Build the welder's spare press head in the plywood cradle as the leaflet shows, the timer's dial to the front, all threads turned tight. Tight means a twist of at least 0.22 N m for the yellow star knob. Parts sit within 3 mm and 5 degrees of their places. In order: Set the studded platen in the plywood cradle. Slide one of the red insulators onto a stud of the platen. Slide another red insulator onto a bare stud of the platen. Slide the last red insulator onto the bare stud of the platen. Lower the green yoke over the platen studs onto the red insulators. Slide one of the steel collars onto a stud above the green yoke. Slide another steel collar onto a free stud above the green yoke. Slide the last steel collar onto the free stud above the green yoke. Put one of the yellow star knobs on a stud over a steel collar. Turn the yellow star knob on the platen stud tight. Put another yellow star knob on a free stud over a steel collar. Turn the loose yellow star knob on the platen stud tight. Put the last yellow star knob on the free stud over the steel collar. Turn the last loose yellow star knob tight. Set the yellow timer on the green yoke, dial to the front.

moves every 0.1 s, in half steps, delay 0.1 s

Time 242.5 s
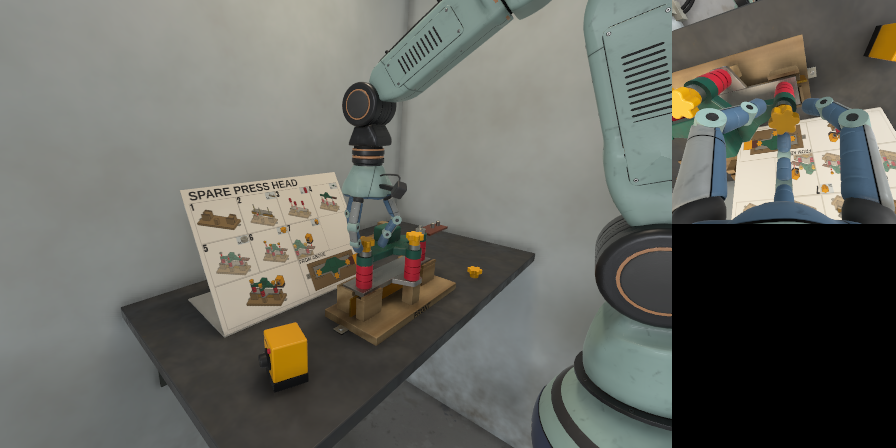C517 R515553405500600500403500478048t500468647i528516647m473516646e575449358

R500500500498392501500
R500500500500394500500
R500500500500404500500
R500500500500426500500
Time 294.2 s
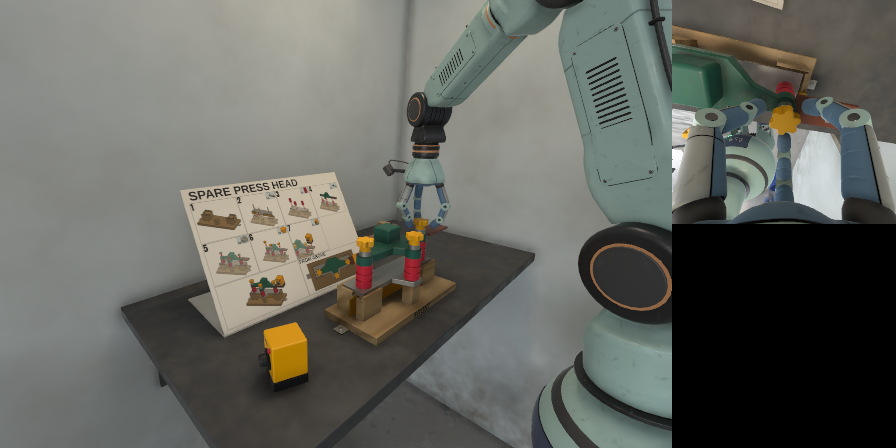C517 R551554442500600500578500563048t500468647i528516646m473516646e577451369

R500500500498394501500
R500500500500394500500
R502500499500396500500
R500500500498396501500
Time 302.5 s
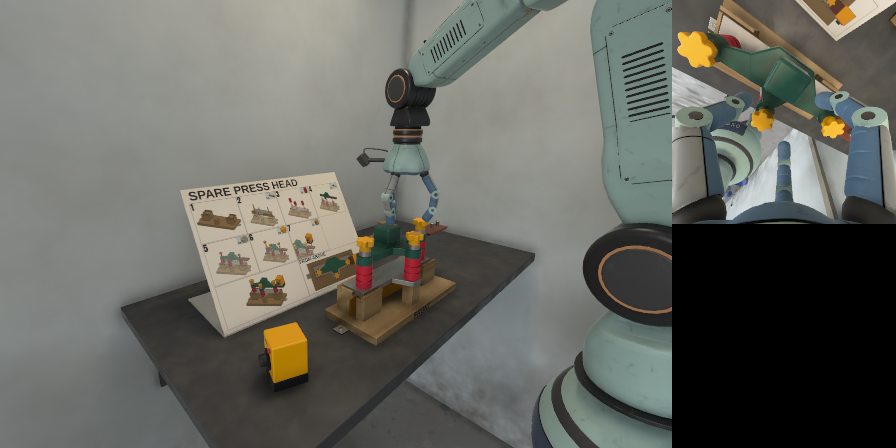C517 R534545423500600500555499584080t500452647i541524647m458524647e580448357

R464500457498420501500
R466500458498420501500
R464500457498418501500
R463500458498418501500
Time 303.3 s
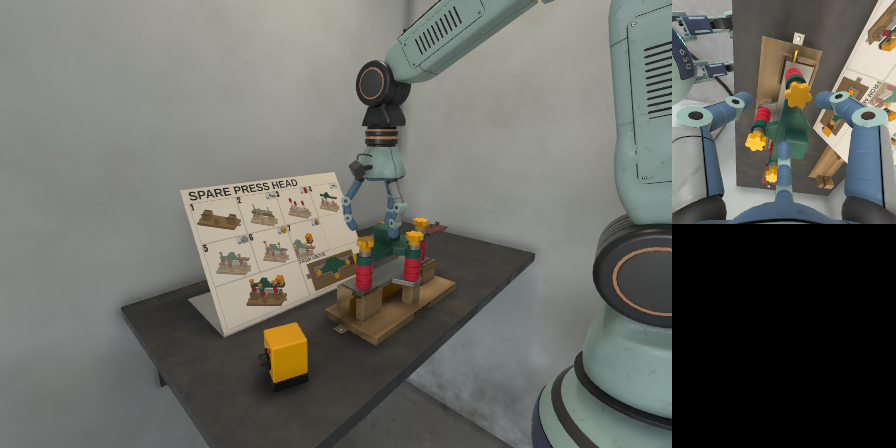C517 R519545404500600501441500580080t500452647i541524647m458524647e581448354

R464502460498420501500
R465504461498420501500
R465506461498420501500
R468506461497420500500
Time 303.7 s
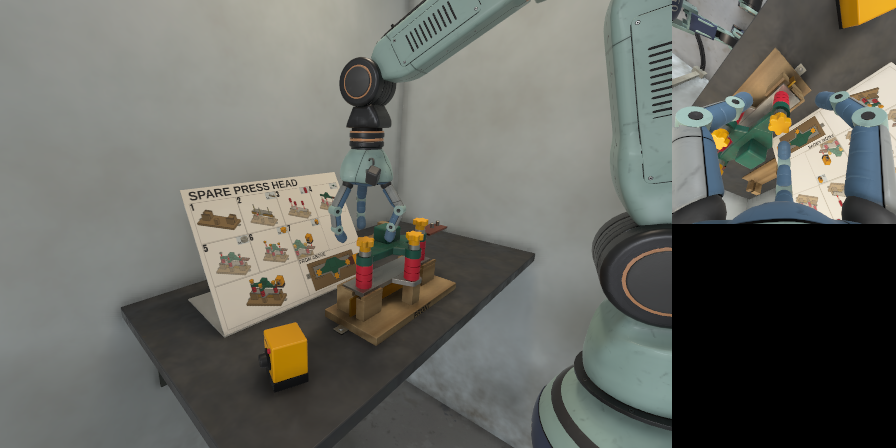C517 R511546395500600501405499532080t500452647i541524647m458524647e580448354

R470506463499420498500
R467508463500420500500
R468508464498420501500
R468510464498418501500
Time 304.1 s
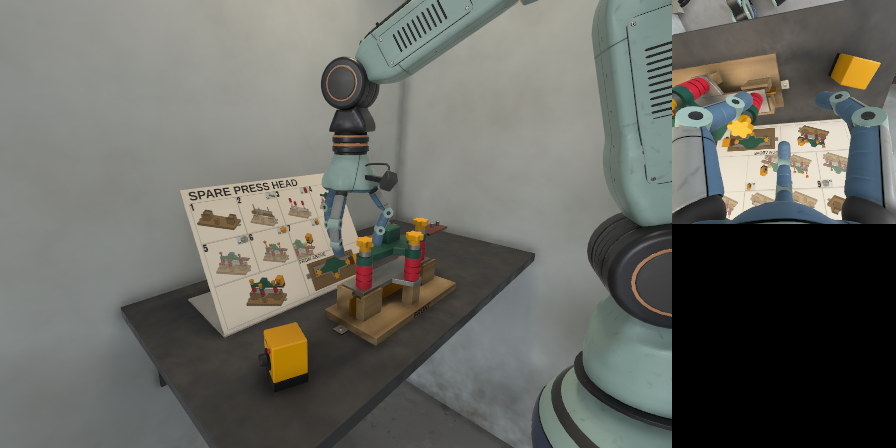C517 R504548387500600500404500472080t500452647i541524647m458524647e577449355

R469512466498420501500
R471514467500422500500
R472514469500420500500
R472516469498418501500
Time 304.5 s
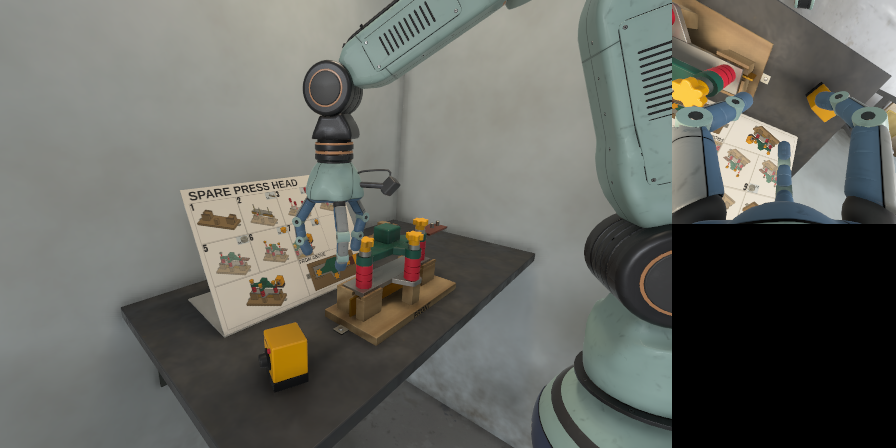C517 R498551379500600501437501422080t500452647i541524647m458524647e573450356

R473518470498420501500
R474520472500420500500
R477522475500420500500
R477524475497420500500
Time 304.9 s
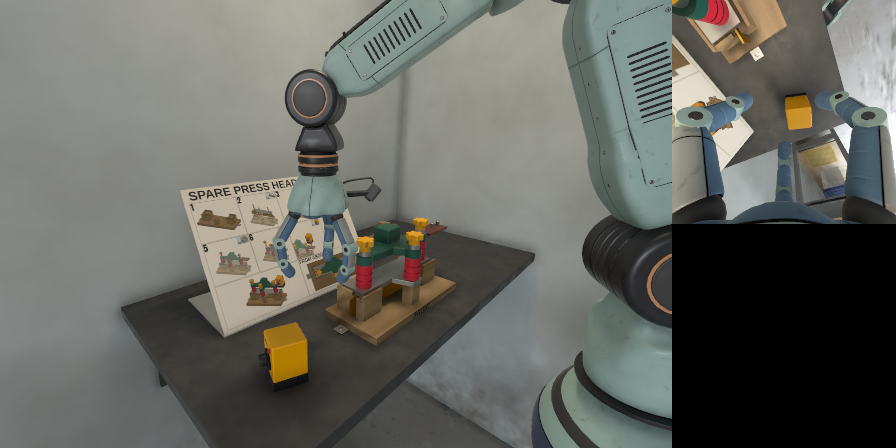C517 R492555373500600501493501400080t500452647i541524647m458524647e568452356

R477526475497420500500
R475526476500420500500
R477526475500418500500
R478528477498422501500
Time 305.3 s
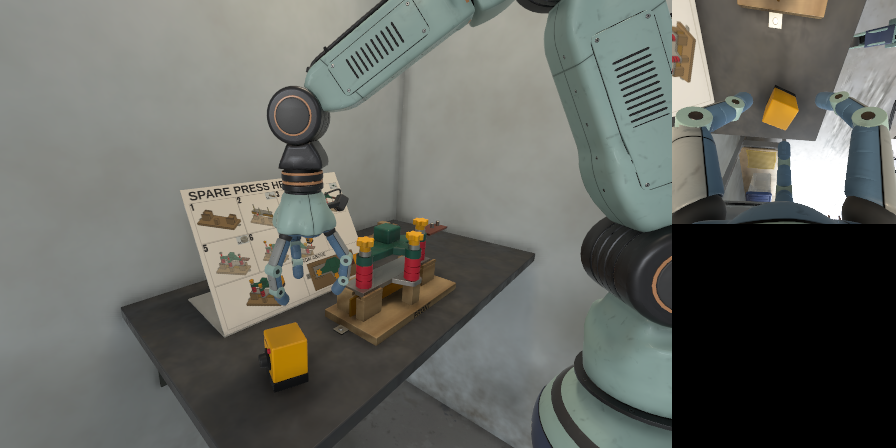C517 R487561368501600500551500414080t500452647i541524647m458524647e561454356

R481536480498432501500
R483540483498446501500
R490538490500466500500
R497532497500486500500
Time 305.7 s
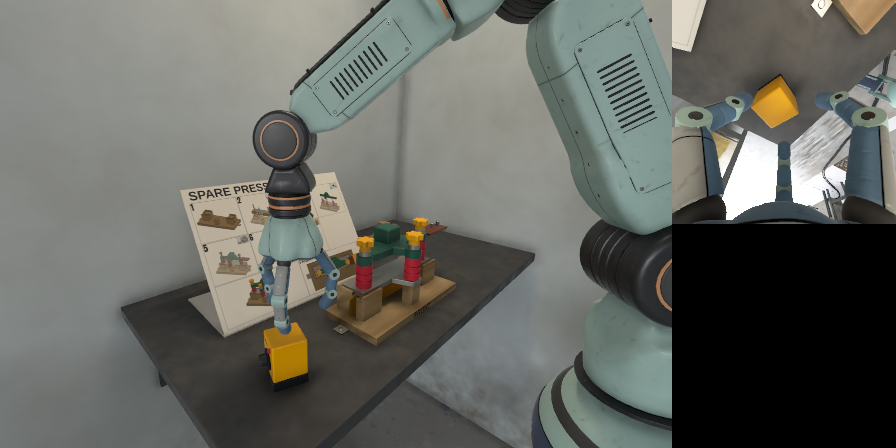C517 R483569364500600500581500441080t500452647i541524647m458524647e555457356

R500518500
R500506500
hold
hold
hold
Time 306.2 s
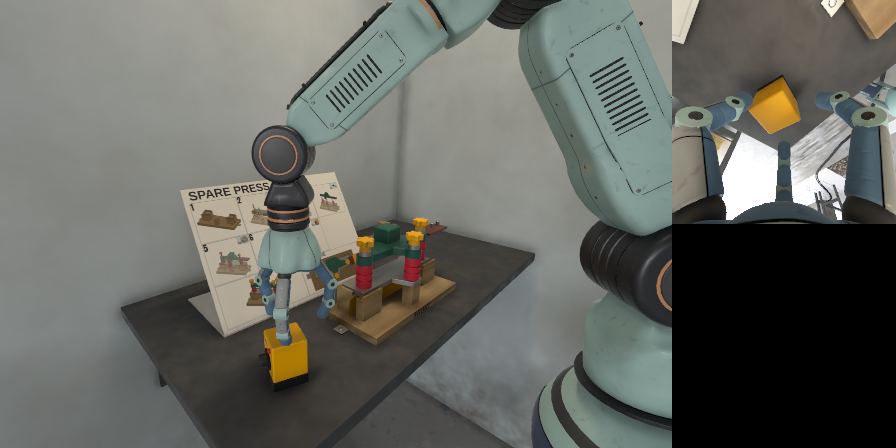C517 R483571364500600500582500443080t500452647i541524647m458524647e554458356

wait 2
R497516497
R495530494501500502500
R496536495
R497536497
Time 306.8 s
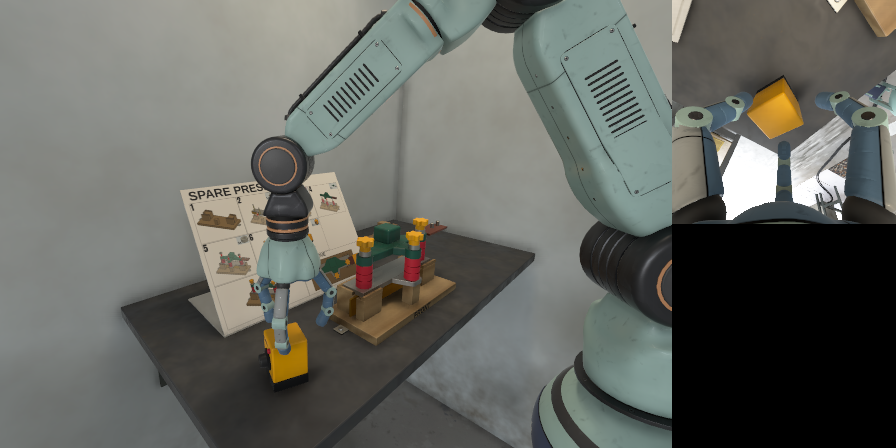C517 R483576363500600501582500443080t500452647i541524647m458524647e551459356

R499530498
R499522498
R500512500
hold
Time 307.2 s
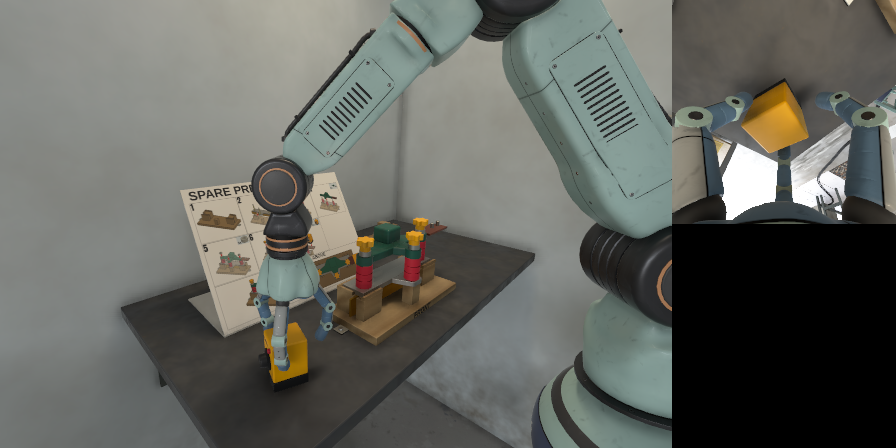C517 R482581363500600500582501443080t500452647i541524647m458524647e548461357

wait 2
Rt500505500i496497500m504497500
hold
Rt500505500i496498500m504497500
Rt500505500i495498500m504498500
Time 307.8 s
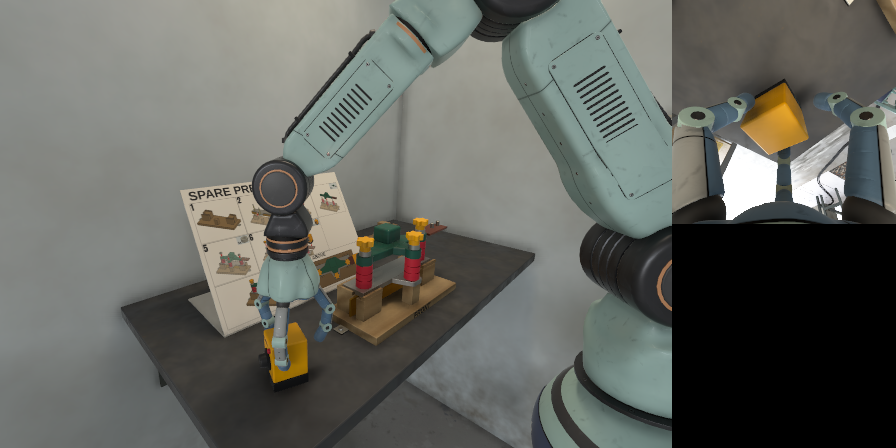C517 R482581363500600501582501443072t500456647i538522647m461522647e548461357

Rt500505500i495498500m505498500
Rt500505500i495497500m505498500
Rt500505500i495497500m504497500
Rt500499500i495497500m500499500
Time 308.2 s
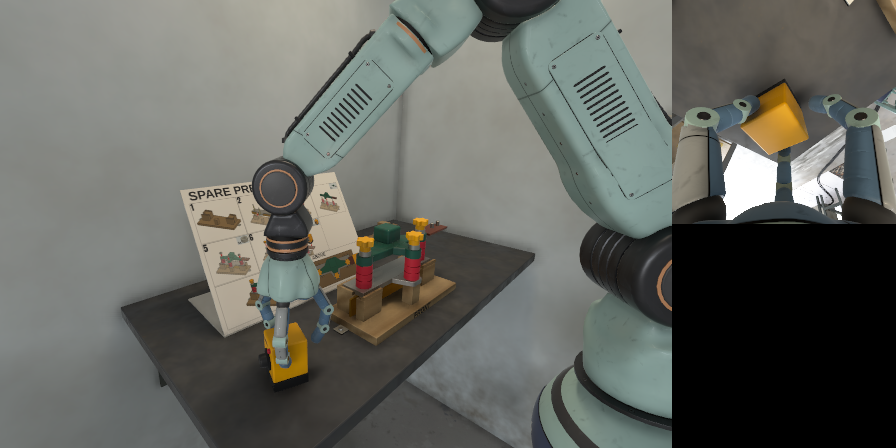C517 R482581363500600501582501443062t500461647i533519647m466520647e548461357

Rt500499500i495497500
Ri495497500
Ri495497500
Ri495497500
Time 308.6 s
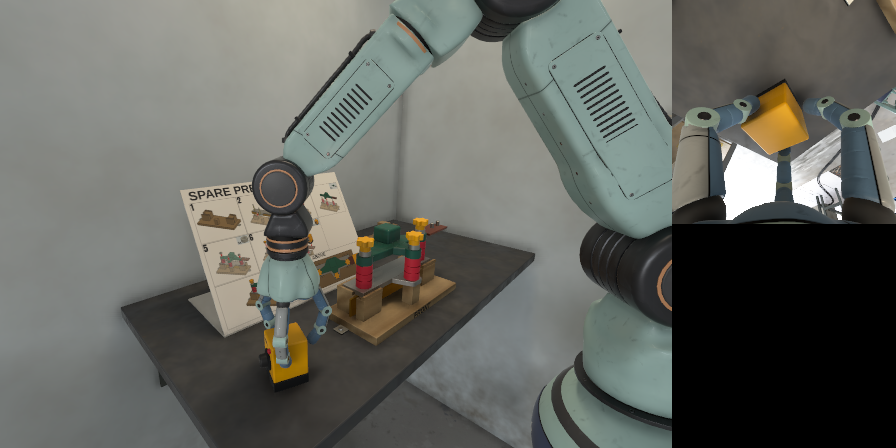C517 R482581363500600500582501443058t500461647i527516647m465520647e548461357

Ri495497500
Ri495497500
Ri495497500
Ri495497500
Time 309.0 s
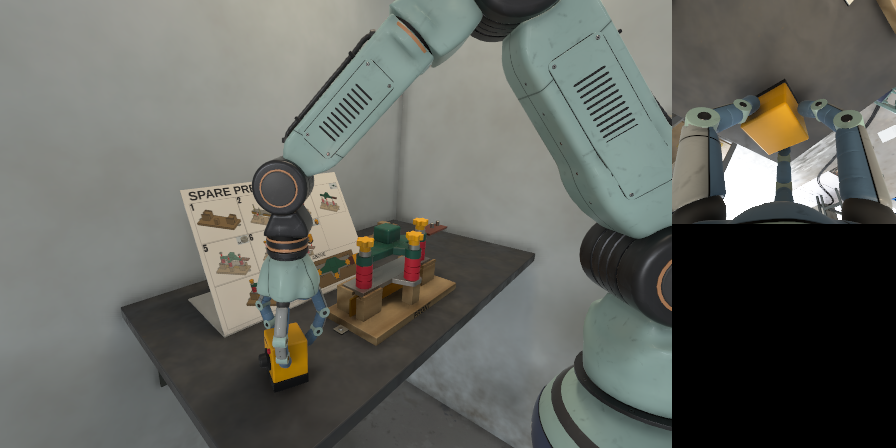C517 R482581363500600501582501443054t500461647i522513647m465520647e548461357

Rt500506498i494496497m507496498
Rt500517495i481489489m521488493
Rt500528490i472483480m533481485
Rt500530488i470482477m535479481
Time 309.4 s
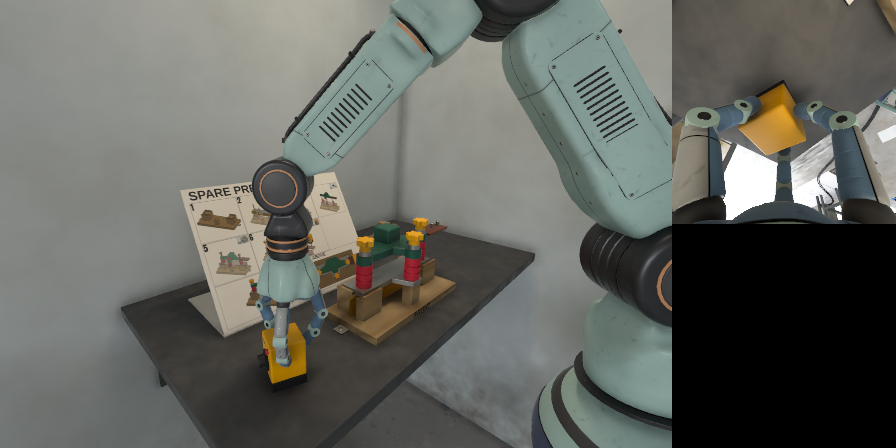C517 R482581363500600500582501443046t500463646i516510645m468519646e548461357

R500490500i472484480m533478482
R500474500500502500500i475486482m532476482
R501454502i475486483
R504438502500504500500m532475482
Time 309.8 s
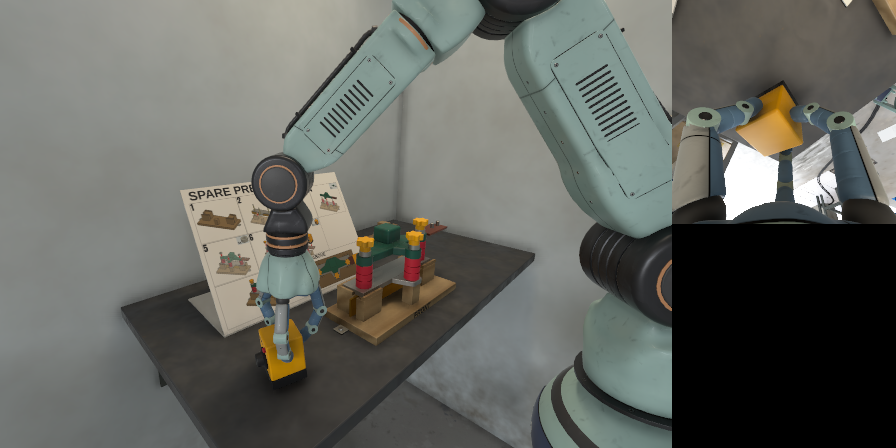C517 R483578363500600501581501442043t500464646i514508643m470520646e551459356

R507422505500508500500
R512408511500516500500
R519402520500528500500i476487483m531474481
R526402528500538500500
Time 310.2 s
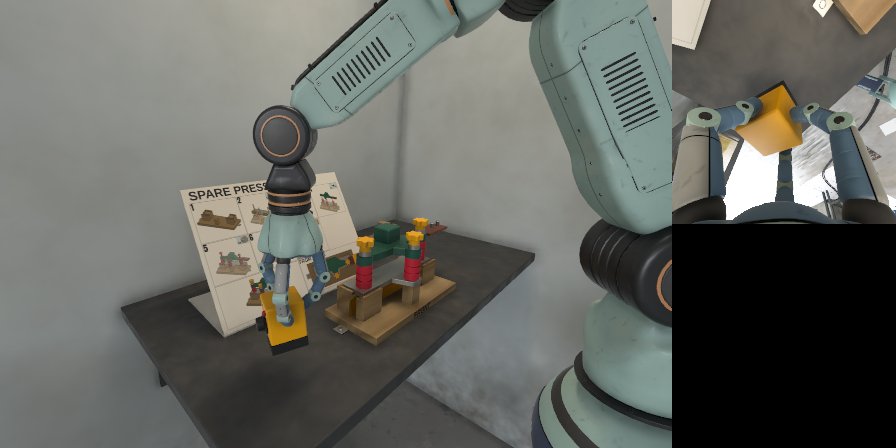C517 R485560365499600501576501435043t500464646i514508644m470520646e562454355

R535408536500550500500
R544420544499564498500
R549432550499572498500
R553444555500576500500i477487484m531473481
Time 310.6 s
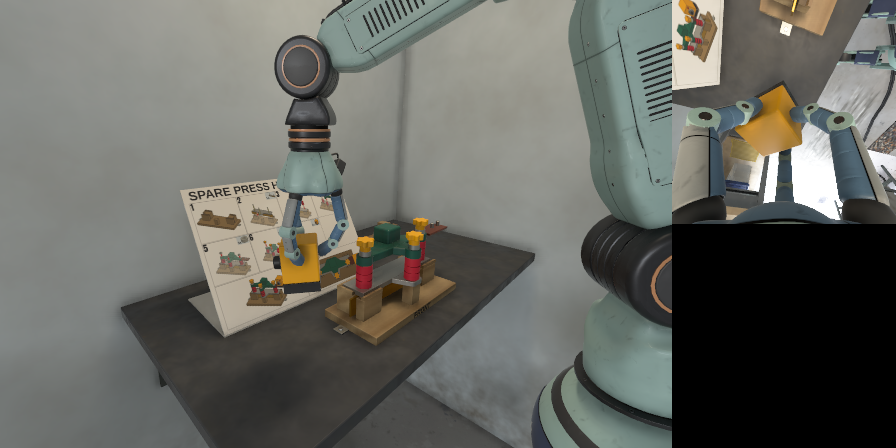C517 R493541373499600500543500410043t500464646i513508643m469519646e575449355

R556458555502580499500
R556470555500580497500
R553478555500578500500t500529488i478488486m531473481
R554484556500580500500
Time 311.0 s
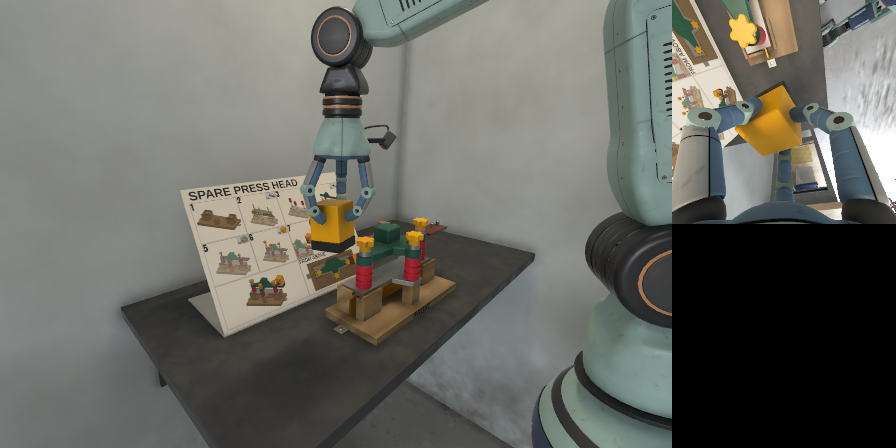C517 R505532386499600500485500401043t500464646i513508643m469519646e584447352

R556490555502580499500
R554494556502578499500
R553496555502578499500m531472480
R554498556499580498500
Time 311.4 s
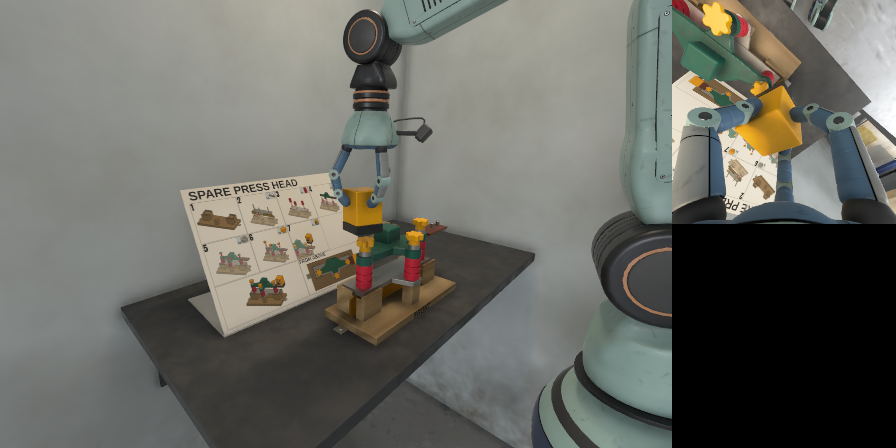C517 R517530398499600500432499427043t500464646i513508644m469519646e587446350

R554500556499580498500i479488487m530472480
R554500554502578499500
R554500554502580499500
R554498554502578499500i481489487
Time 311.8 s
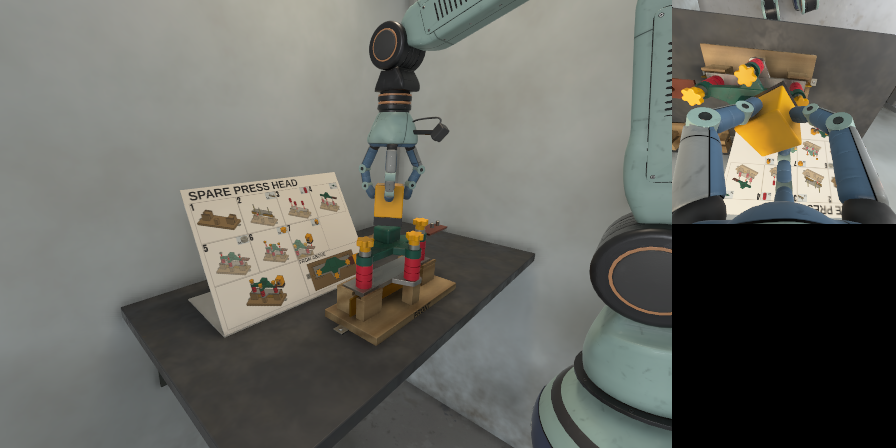C517 R529530410499600500402499479043t500464646i513508644m468518646e587446349

R553500555502578499500
R554500556500580497500
R554500556500578497500i482489488m531472480
R553500555502578499500
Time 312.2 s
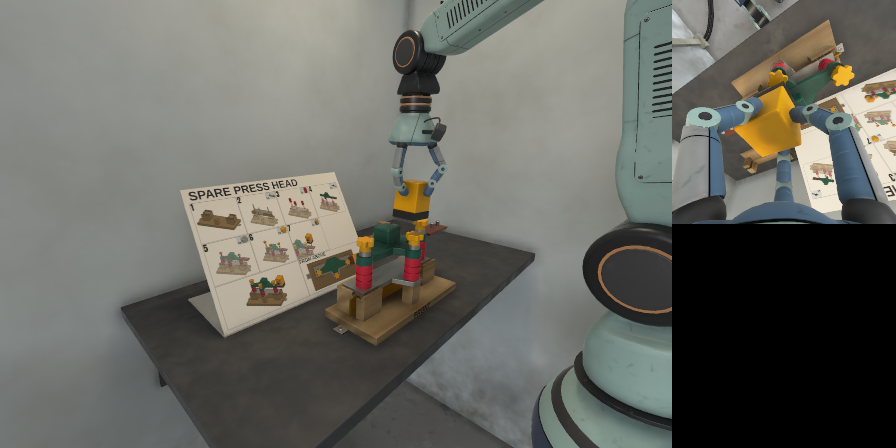C517 R541530422499600499407499537043t500464646i512508644m468518646e584447351

R554500554502580499500
R554500554502578499500i483489489
R554498556502578499500
R554498556500580497500
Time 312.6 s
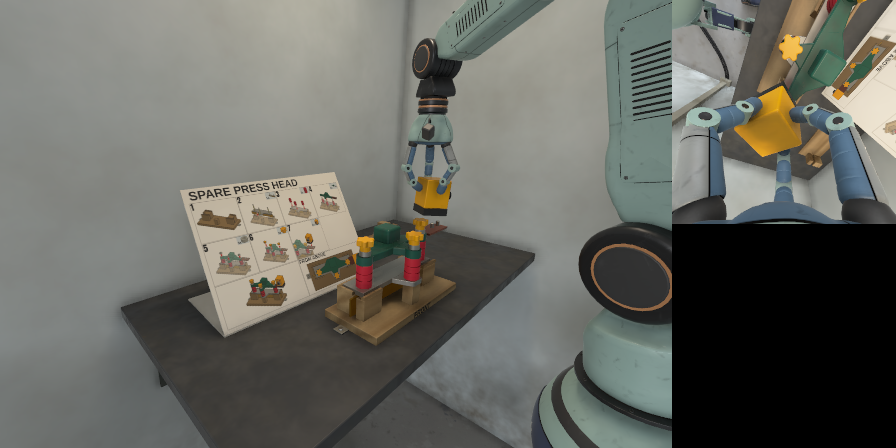C517 R552530434499600500444499583043t500464646i513508644m468518646e582448356

R556500555499580498500i483490490m531471480
R553502555500578500500
R549508550502570499500
R541520541502560499500i484490491
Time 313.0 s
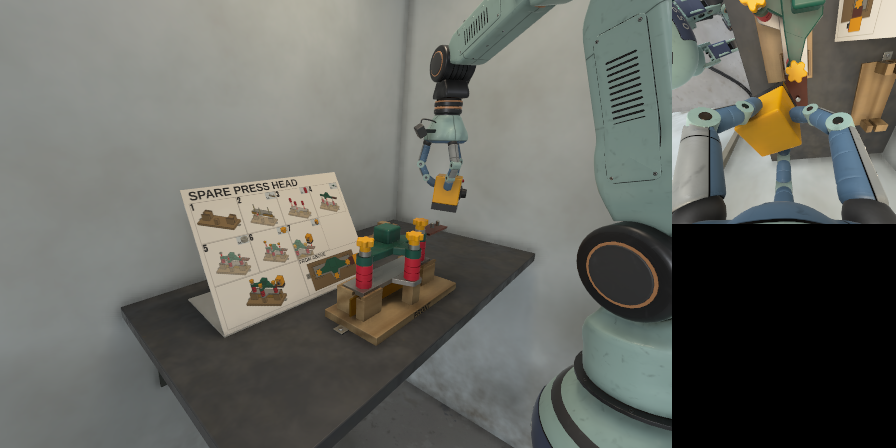C517 R564531447499600500500500600043t500464646i513508644m468518646e581449364

R527530527502540499500
R513532513502520499500
R503522503
R500510500500502500500
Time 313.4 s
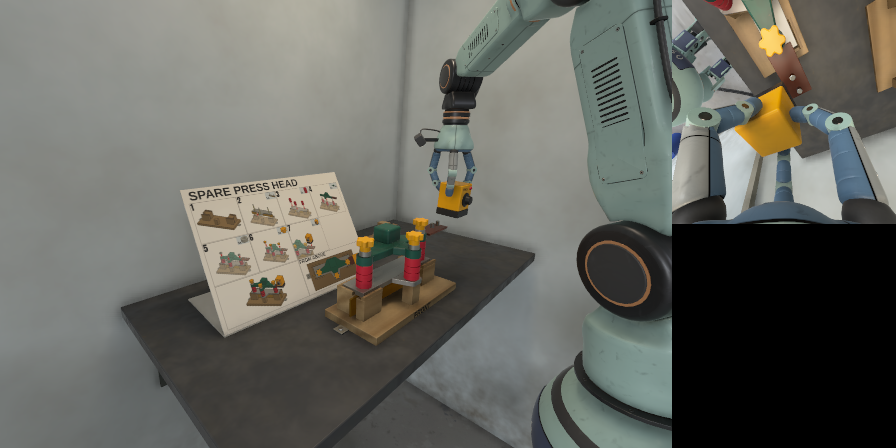C517 R569537452499600500525500597043t500464646i513508645m468518646e581450368

Ri485490491
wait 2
Ri486491492
Rm530470479
hold
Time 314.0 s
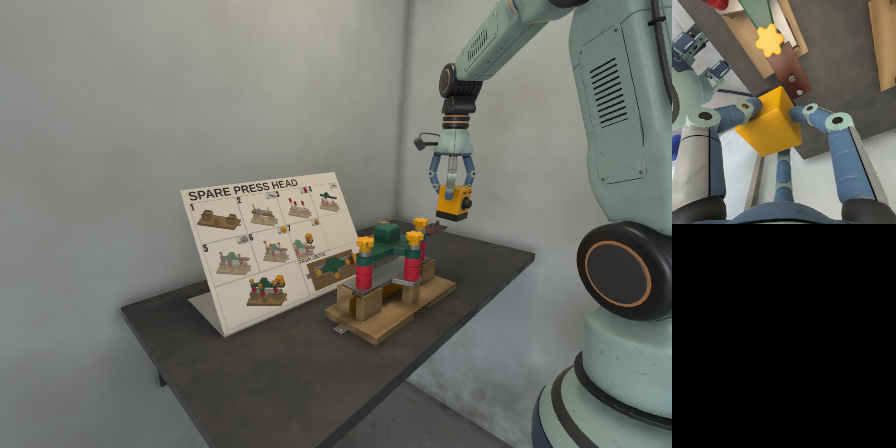C517 R569538452499600500525500597043t500464646i513508645m468518646e581450369

hold
R488504510497498497500
R475510523496496495500i487491492
R467514529497496497500
R469514528497498497500i488491493
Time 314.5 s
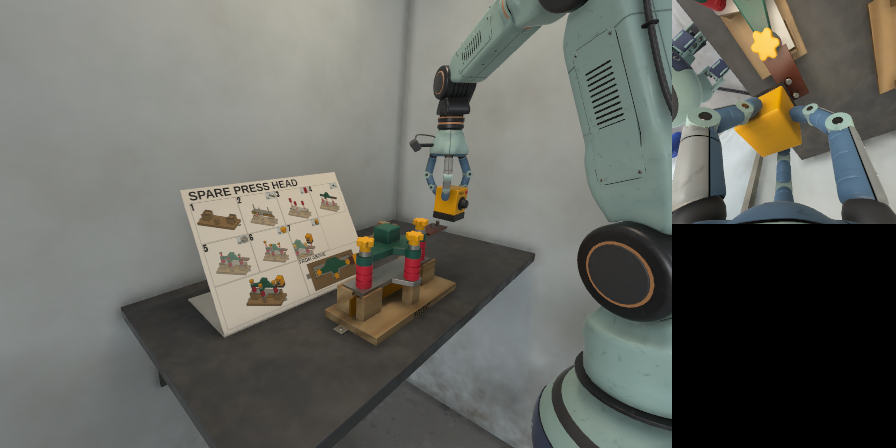C517 R566539455501600499524501597043t500464646i513508645m468518646e579452374

R475512520499498496500
R483510514500498497500
R492510506
R500510503
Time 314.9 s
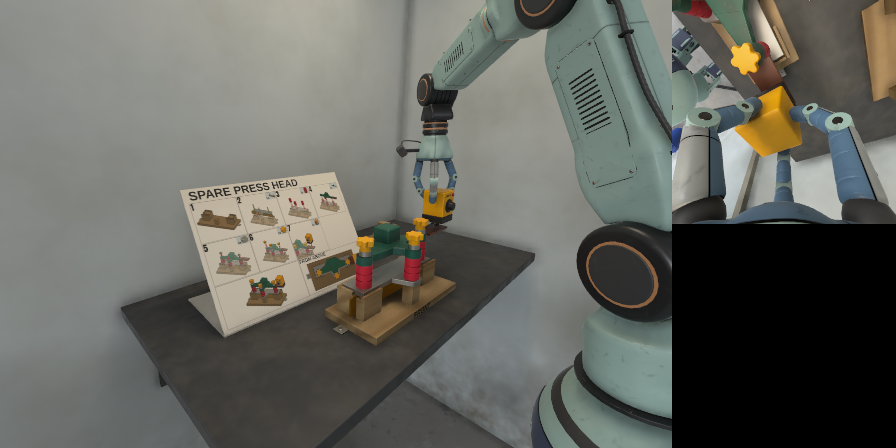C517 R561542459503600498522502597043t500464646i513508645m468518646e577455379

R500512500t499529487i489492494
R500514500
R500516500
R502514499
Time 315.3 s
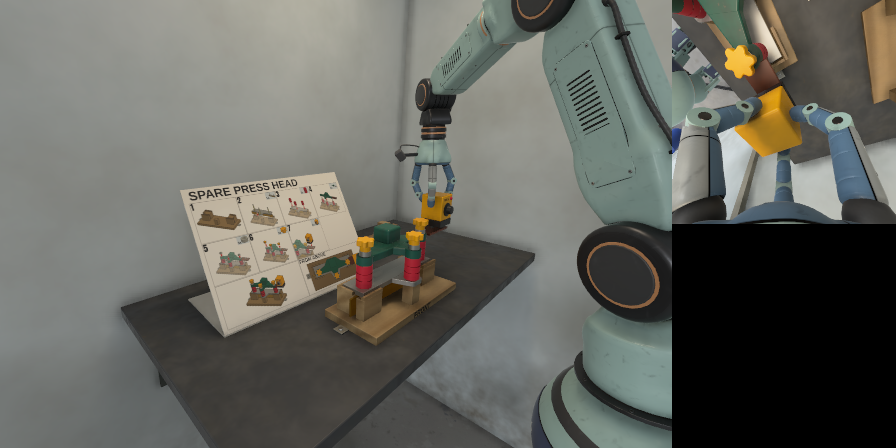C517 R561545459503600498522501597043t500464645i513508645m468518646e577455380

R502508499
R500504500
hold
hold
Rt499523492i493494496m527479485
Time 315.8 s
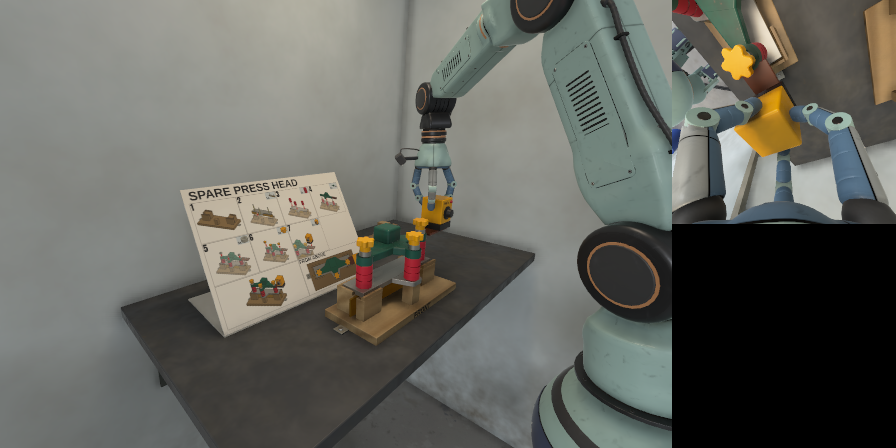C517 R561546459503600498522501597043t500464645i513508645m468518646e577455380

Rt500508498i497498499m509491497
Rt500499500i501500500m499500500
Rt500497500i502501500m497501500
Rt500496500i504503500m496502500
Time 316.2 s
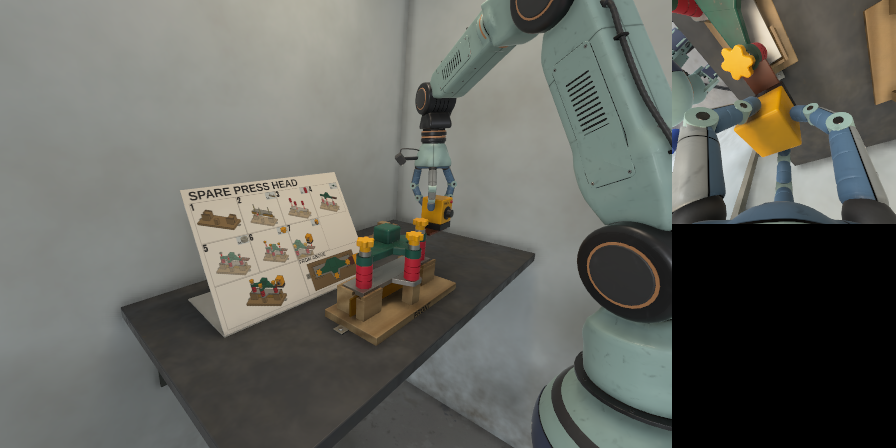C517 R561546459503600498522501597047t500461645i514509645m466520646e577455380

Rt500486501i524514501m489506501
Rt500486501i525514502
Rt500494501m496502500
R500500500t500503500m501499500
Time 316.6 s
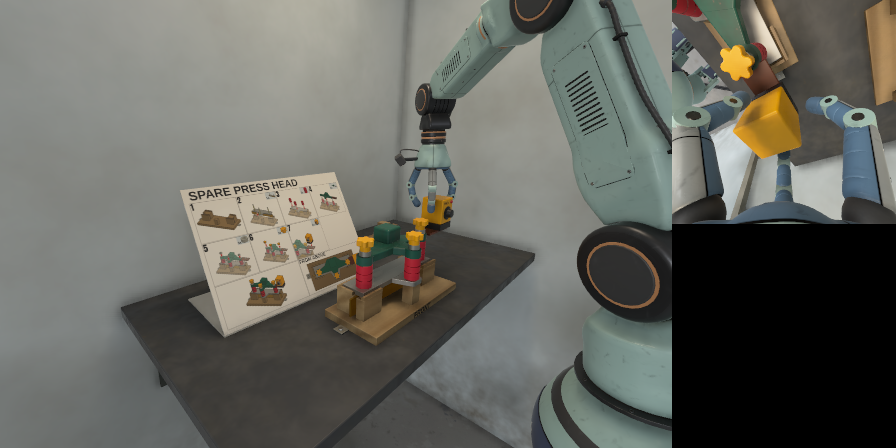C517 R561547459503600498522501597080t500448647i537522647m457525647e577455380

hold
hold
Rm501500500
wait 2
R500496500
R500482500
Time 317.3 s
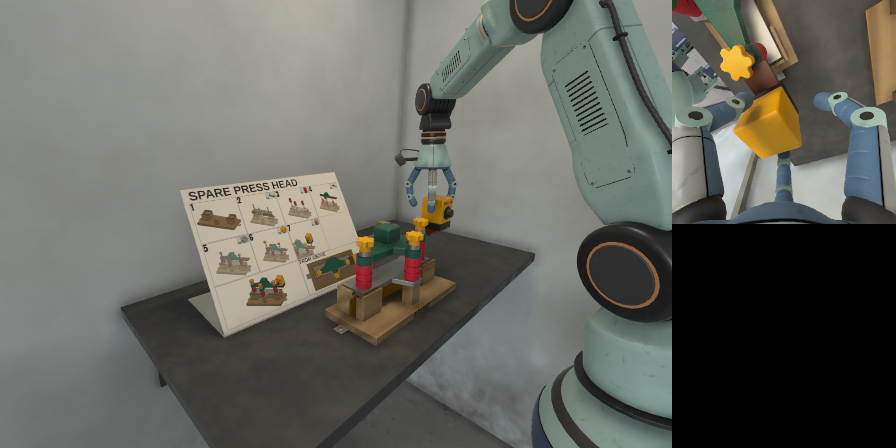C517 R561547459503600498522501597078t500453646i540523647m459524647e577455380

R500462500
R500438497
R502424493
R508414481
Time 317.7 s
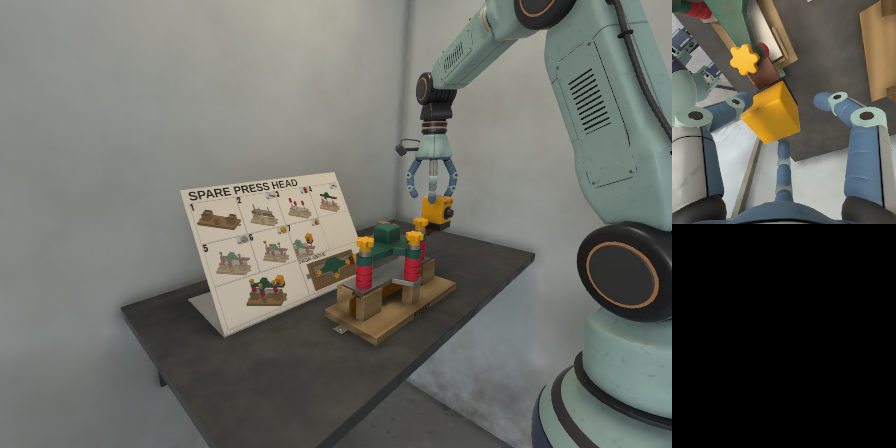C517 R561536458503600498522501597078t500453646i540523647m459524647e578453376

R512414467
R515426459
R515442459
R511460470
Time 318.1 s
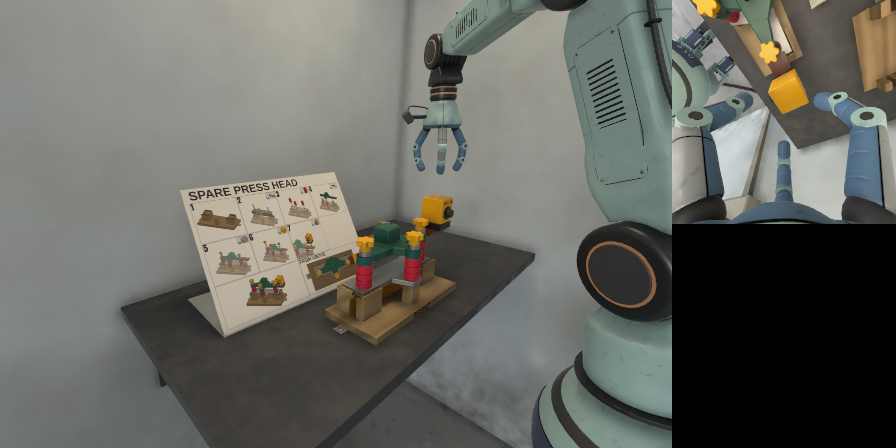C517 R564519451503600498522501598078t500453646i540523647m459524647e581450366

R506472479
R504486489
hold
hold
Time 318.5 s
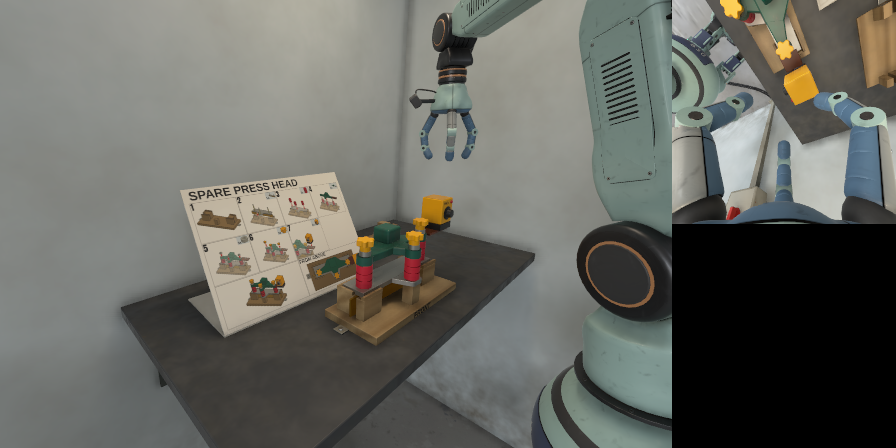C517 R565514447503600498522501598078t500453646i540523647m459524647e581449363

hold
hold
hold
hold
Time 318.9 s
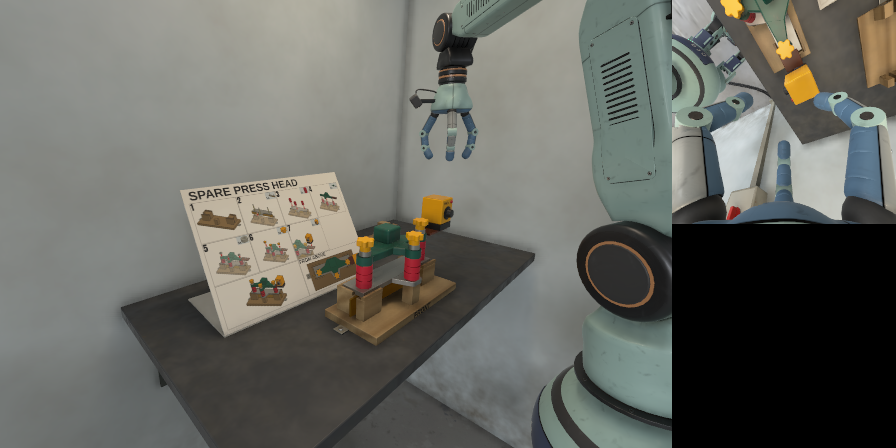C517 R565514447503600498522501598078t500453646i540523647m459524647e581449363

hold
hold
hold
hold
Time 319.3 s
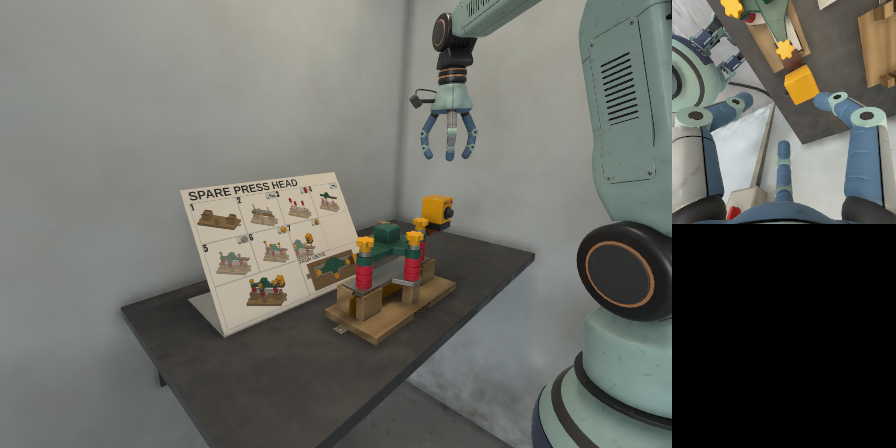C517 R565514447503600498522501598078t500453646i540523647m459524647e581449363

hold
hold
hold
hold
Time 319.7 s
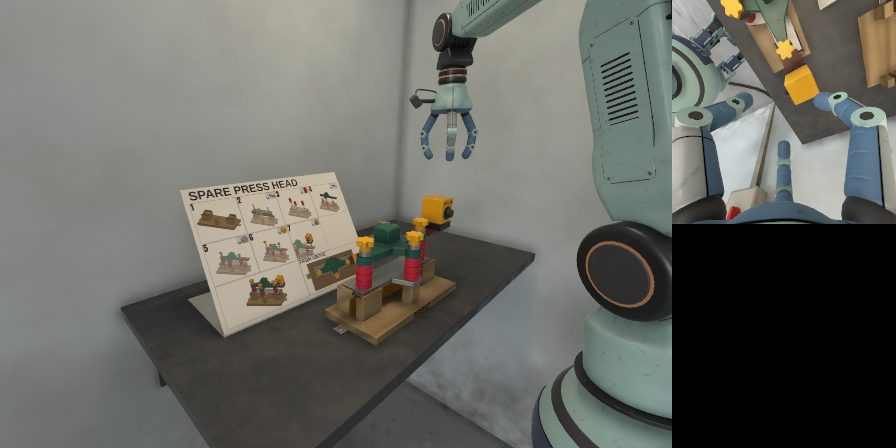C517 R565514447503600498522501598078t500453646i540523647m459524647e581449363

done
